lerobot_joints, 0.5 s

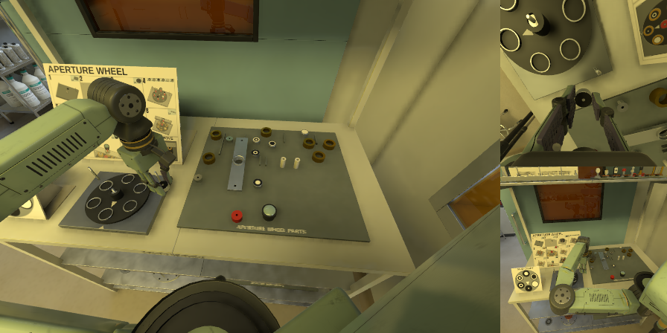R joints -62 99 77 119 75 97 87, 638 11 874, 0 0 -100, 56 -83 0, 28. Torso joints 582. Base. Camera 226 -38 1310, 59 -32 -74, -48 -88 0
{"j1.pos": -62.3, "j2.pos": 99.5, "j3.pos": 76.7, "j4.pos": 118.7, "j5.pos": 75.3, "j6.pos": 96.7, "j7.pos": 87.2, "grip.pos": 23, "t1.pos": 582.0, "forward.pos": 0.0, "left.pos": 0.0, "turn_left.pos": 0.0}

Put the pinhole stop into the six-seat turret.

{"j1.pos": -75.4, "j2.pos": 99.4, "j3.pos": 77.5, "j4.pos": 114.0, "j5.pos": 76.2, "j6.pos": 97.3, "j7.pos": 115.7, "grip.pos": 15, "t1.pos": 580.8, "forward.pos": 0.1, "left.pos": 0.0, "turn_left.pos": 0.0}
